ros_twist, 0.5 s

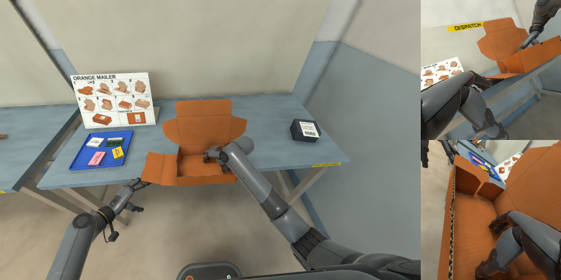R 545 -56 867, 2 1 -100, 64 77 2, 85, tips 16 -6 123, 28 96 125, 6 94 124, -17 97 121. L 426 261 841, 39 -46 -80, -82 21 -53, 96, tips 17 13 122, 29 -105 124, 6 -107 125, -18 -107 121. Base. Camera 125 -5 1495, 68 -5 -73, -7 -100 0

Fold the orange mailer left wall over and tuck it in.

right_twist: {linear: {x: 0.000, y: 0.000, z: 0.000}, angular: {x: 0.00, y: 0.00, z: 0.00}}
right_gripper: {position: 0.082}
right_thumb: {thumb_x: 0.000, thumb_y: 0.000, thumb_z: 0.000}
right_index: {index_x: 0.000, index_y: 0.000, index_z: 0.000}
right_middle: {middle_x: 0.000, middle_y: 0.000, middle_z: 0.000}
right_ring: {ring_x: 0.000, ring_y: 0.000, ring_z: 0.000}
left_twist: {linear: {x: 0.013, y: -0.057, z: 0.139}, angular: {x: 0.15, y: 0.11, z: 0.13}}
left_gripper: {position: 0.096}
left_thumb: {thumb_x: 0.000, thumb_y: 0.000, thumb_z: 0.000}
left_index: {index_x: 0.000, index_y: -0.002, index_z: -0.002}
left_middle: {middle_x: 0.000, middle_y: 0.000, middle_z: 0.000}
left_ring: {ring_x: 0.000, ring_y: 0.000, ring_z: 0.000}
cmd_vel: {linear: {x: 0.000, y: 0.000}, angular: {z: 0.000}}
